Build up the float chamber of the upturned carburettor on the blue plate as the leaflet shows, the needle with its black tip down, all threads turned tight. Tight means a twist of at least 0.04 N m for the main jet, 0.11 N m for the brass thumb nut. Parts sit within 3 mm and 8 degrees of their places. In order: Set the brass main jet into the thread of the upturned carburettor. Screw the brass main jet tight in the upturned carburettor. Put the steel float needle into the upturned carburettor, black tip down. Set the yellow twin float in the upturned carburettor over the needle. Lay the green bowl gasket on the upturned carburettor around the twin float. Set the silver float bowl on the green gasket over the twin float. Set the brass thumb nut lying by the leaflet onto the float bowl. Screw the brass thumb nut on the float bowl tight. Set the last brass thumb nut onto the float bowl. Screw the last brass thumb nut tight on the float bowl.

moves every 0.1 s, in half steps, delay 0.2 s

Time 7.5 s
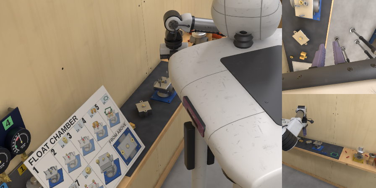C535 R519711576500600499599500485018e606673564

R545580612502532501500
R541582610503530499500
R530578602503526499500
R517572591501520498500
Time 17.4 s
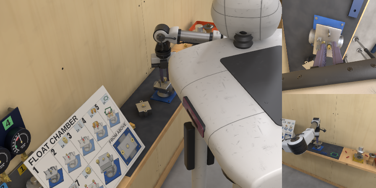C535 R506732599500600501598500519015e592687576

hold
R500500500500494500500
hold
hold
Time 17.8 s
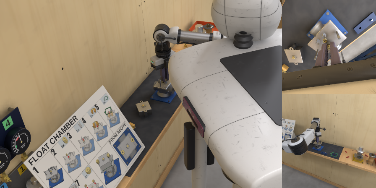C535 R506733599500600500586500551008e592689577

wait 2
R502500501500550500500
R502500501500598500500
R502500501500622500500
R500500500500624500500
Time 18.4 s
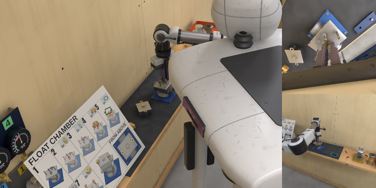C535 R506733599500600500598500521008e592687576

R500500500501624498500
R500498500501624498500
R500498500501624498500
R499498502502624501500
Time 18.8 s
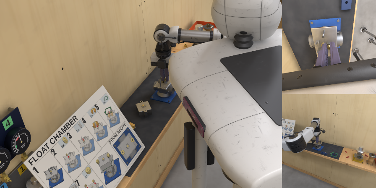C535 R506733599500600500586500448008e592681575

R499498502502624501500
R499498502502624501500
R499498502501624498500
R499498502501624498500e496490498
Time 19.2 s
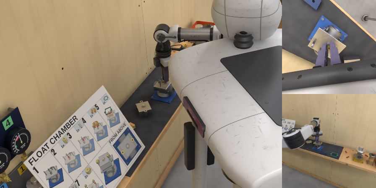C535 R506733598500600500516500401008e593675573

R498498504503624499500
R498498504502624501500e501508503
R498498504502626501500e502504501
R498498504502626501500e500500500
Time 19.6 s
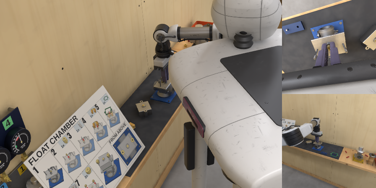C535 R506733598500600499435500424008e592673572

R498498504503624499500e499502502
R500498504503624499500
R500498504503624499500e499504502
R500498504503624499500e500502500
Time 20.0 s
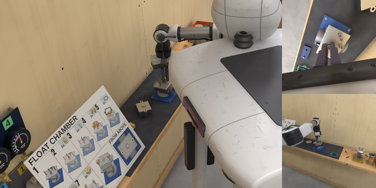C535 R506733598500600500400500502008e592673572

R500498504500624500500e498496499
R501498503500624500500e500500500
R501498503501624498500e500498500
R501498503503616499510
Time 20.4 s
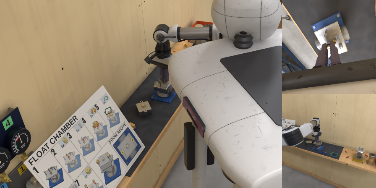C535 R506733598500600499437500577008e592673572

R501498503503576499507
R501498503500532500500
hold
R502498501500492500500
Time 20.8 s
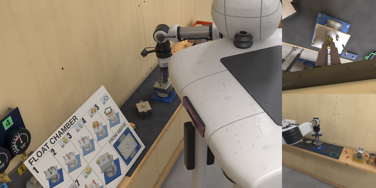C535 R506733598500600500497500600013e592670571

R500500500501450498500
R500500500500406500500
R498502499500382500500
R500500500500376500500
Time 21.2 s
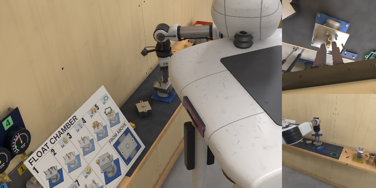C535 R506733599500600500477500597015e592673572

R501500498500376500500e501538512
R500500500500376500500
R500502500500376500500
R500500500500374500500
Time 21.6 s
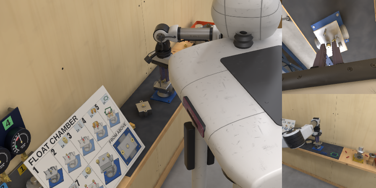C535 R506732599500600500411500546015e593680574

R500500500498376499500
R500500500498376499500
R500500500499376502500
R501502498499376502500
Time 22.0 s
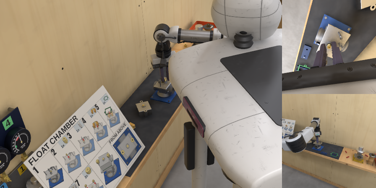C535 R506732599500600500408500461015e592685576

R500500500500376500500e500498500
R500500500500374500500
R500500500500376500500
R500502500499376502500e501496498
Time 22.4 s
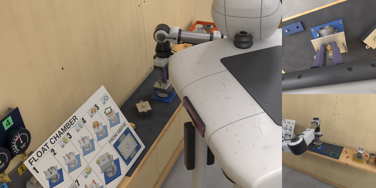C535 R506733599500600500470500404015e592687576

R499500502500376500500e502484496
R502498501500376500500
R501500498497376501500
R500502500497376501500e500502500
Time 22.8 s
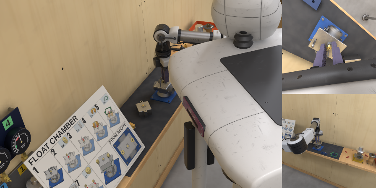C535 R506732599500600500554500416015e592687576

R500500500500376500500e502486496
R500498500500374500500
R500500500499374502500
R499502502499384502485e501494498
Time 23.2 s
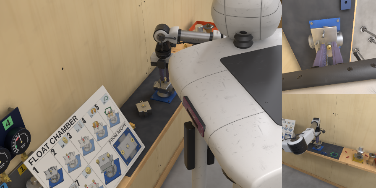C535 R506733599500600500599500487015e592687576

R500500500500424500500e501472494
hold
hold
R502500501500500500500
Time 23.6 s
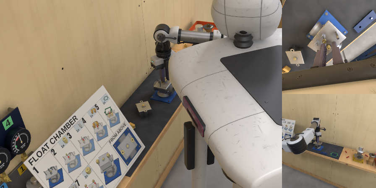C535 R506733599500600500586500551011e592685576

hold
hold
hold
R500500500500550500500
R500500500500598500500
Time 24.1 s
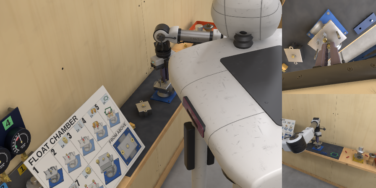C535 R506733598500600500586500552008e592685576

R502500501501622498500
R501500503501624498500
R499500502503624499500
R499500502503624499500
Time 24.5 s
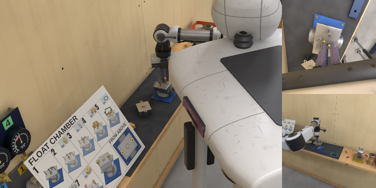C535 R506733598500600499598500479008e592680574

R499500502502624501500
R499500502502626501500
R499500502500626500500e499490497
R499500502500624500500e500500500
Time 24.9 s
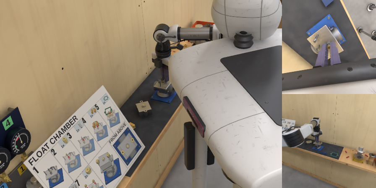C535 R506733598500600500547500412008e592673572

R499498502501624498500e499492497
R499500502503624499500e500502500
R499498502503624499500
R499498502502624501500e502502501
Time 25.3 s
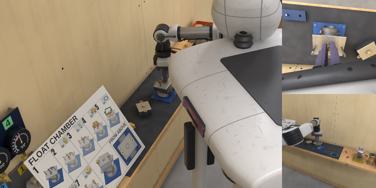C535 R506733598500600500462500407008e592673572

R499498502502626501500e499502502
R499498502500626500500e499504502
R499498502500624500500e499506502
R501498503503624499500
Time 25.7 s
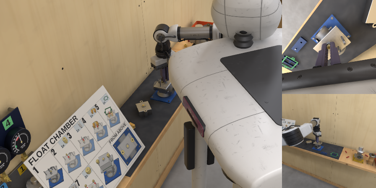C535 R506733598500600499405500470008e592673572

R501498503503624499500e499502502
R501498503501626498500e499504502
R501498503500626500500
R501498503500624500500e498496499
